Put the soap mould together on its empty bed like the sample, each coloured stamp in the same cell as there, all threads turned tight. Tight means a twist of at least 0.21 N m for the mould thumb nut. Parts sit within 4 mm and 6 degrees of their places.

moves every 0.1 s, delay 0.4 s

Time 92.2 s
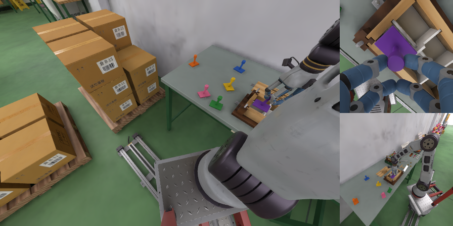C557 R610595329499600499600501508017t519484646i518516646m482506643r482493643e562469279

R500520500
R500518500
R500515500
R500511500
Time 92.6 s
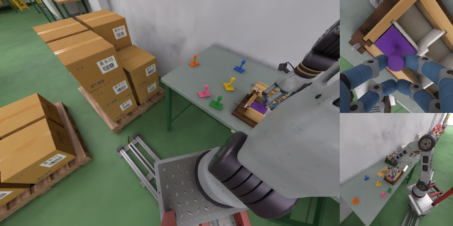C557 R610601329499600498600501508017t519484646i518516646m482506643r482493643e565470282

R500508500
R500504500
hold
hold
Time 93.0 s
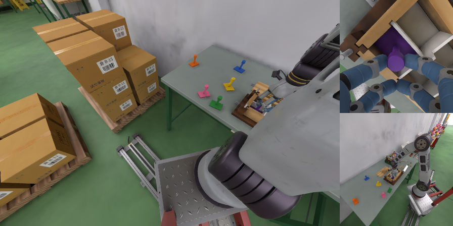C557 R610609329499600498600501508017t519484646i518516646m482506643r482493643e569472287

R500501500t500504498i500494498m500498499r500502499
Rt500500499i500499500m500499500r500501500
R500501500t500499500i500501500m500501500r500499500
Rm500501500r500499500
Rt500499500i500501500m500501500r500499500
Rt500499500i500501500m500502500r500498500
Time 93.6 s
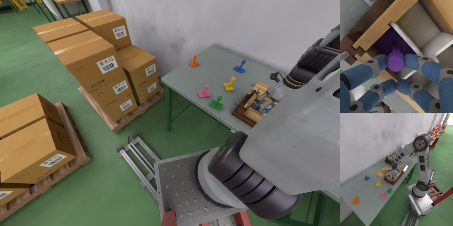C557 R610611329499600499600501508017t519483646i518516646m482506643r482493643e571473288

R500499500t500495500i500505500m500506500r500494500
R500497500t500491500i500509500m500515502r500486502
R499492501500499500500t500489501i500512501m500519503r500482503
R496487502500496500500i500509501m500516503r500484503
R488483506500486500500t500497500i500505500m500510501
R480481511500476500500t500499500m500505500
R470484516500465500500
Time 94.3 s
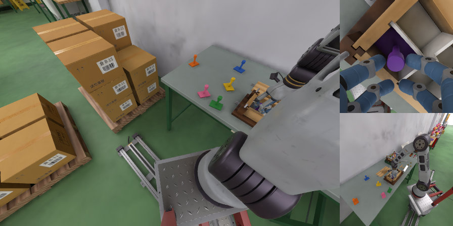C557 R610611329499600498600501508028t519477646i518522646m482513644r482487644e570473288

R463490520500456500500r500498500
R458497522500451501500r500499500
R458502522501449501500
R458506522501450501500
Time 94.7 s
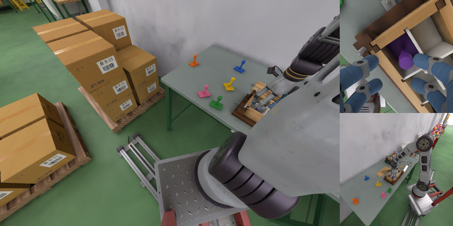C557 R605604331500600498596501528044t519470646i518530646m482528646r482472647e564470284

R460508521500452501500
R466510519500459501500
R473511515501468501500
R482511509501479501500
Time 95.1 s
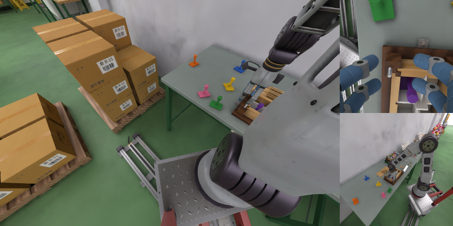C557 R588602340500600499554501584044t519470646i518530646m482529646r482470647e557469285

R491509505500488500500
R497505502500495500500
R499502501
hold
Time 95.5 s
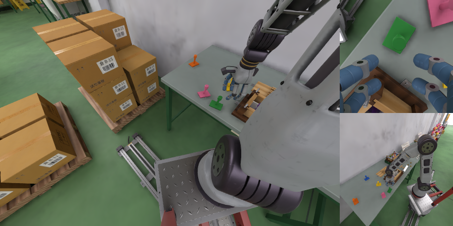C557 R573606348500600499495501600044t519470646i518530646m482529646r482470647e554471291

hold
R500507500t500503500i500497500m500497500r500504500
R500513500t500507500i500494500m500494500r500507500
R500516500t500510500i500490500m500490500r500510500
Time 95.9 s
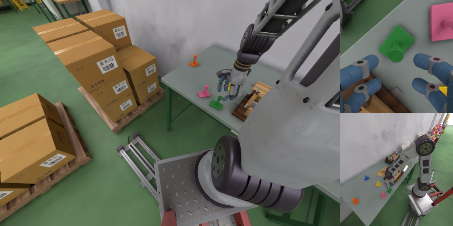C557 R570608350500600499484501599044t519470646i518530646m482529646r482470647e553471293

R500515500t500511500i500489500m500489500r500511500
R500510500t500511500i500489500m500489500r500511500
Rt500505500i500496500m500496500r500505500
Rm500496500r500505500
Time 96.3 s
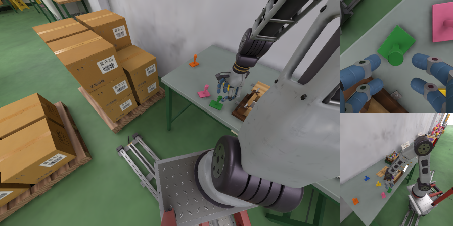C557 R570612350500600499484501599037t519474646i518527646m482526646r482475647e554472296

Rt500502499i500496499m500498499r500503499
Rt500506498i500490497m500493498r500508497
Rt500510496i500486495m500489495r500511495
R500499500i500486495m500490496r500510495
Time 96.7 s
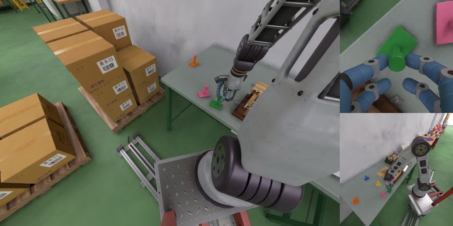C557 R570615350500600499485501599019t519483647i518519647m482516646r482485647e555474299

R501493500t500511496i500486495m500492497r500507497
R503484500
R511471498500501500500m500496499
R521461497500503500500
R534458495500504500500
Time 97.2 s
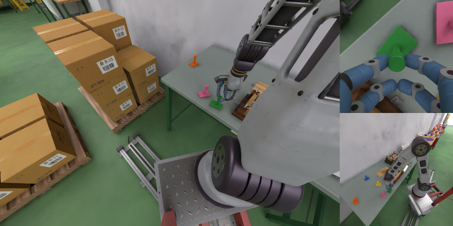C557 R570615350500600499485501599017t519485646i518517646m482507643r482494643e555473298

R544461494500505500500
R552467493500506500500
R557474492499507500500
R560482491499507499500
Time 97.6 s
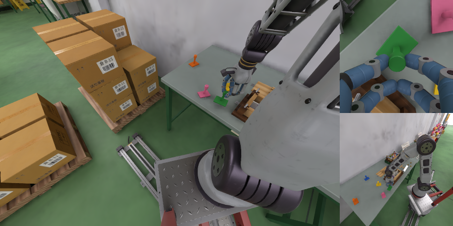C557 R577601349500600500487500599016t519485646i518517646m482507643r482494643e554469287

R560490491500507499500
R555502492500507500500
R546512494499506499500
R528517496499503499500
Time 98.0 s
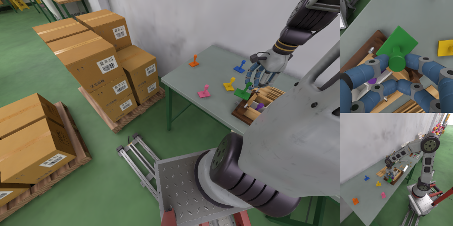C557 R597589346499600500495500600016t519485646i518517646m482507643r482494643e558469282

R512515499
R503509500
hold
hold
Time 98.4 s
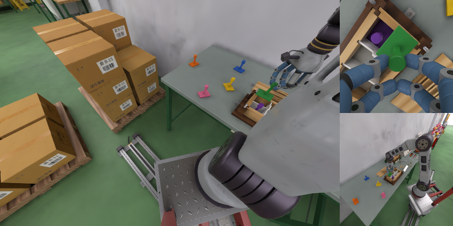C557 R620589343499600499505501600016t519485646i518517646m482507643r482494643e568472286

hold
R500503501
R501506501500499501500
R501506500
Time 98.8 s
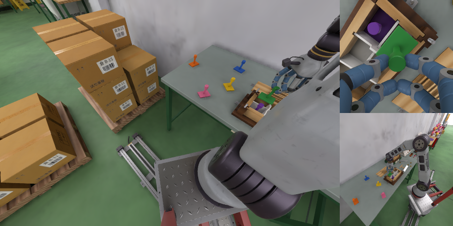C557 R624593342500600499506501600016t519485646i518517646m482507643r482494643e571473288

R500504500
R499505500
R500507500
R500513500
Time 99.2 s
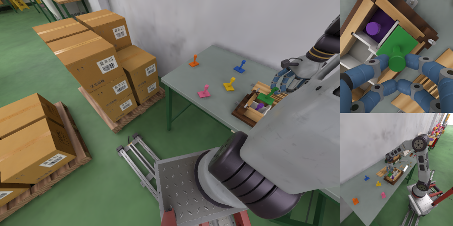C557 R624595343499600499505501600016t519485646i518517646m482507643r482494643e572474289

R500520500
R500522500
R501520500
R500517500
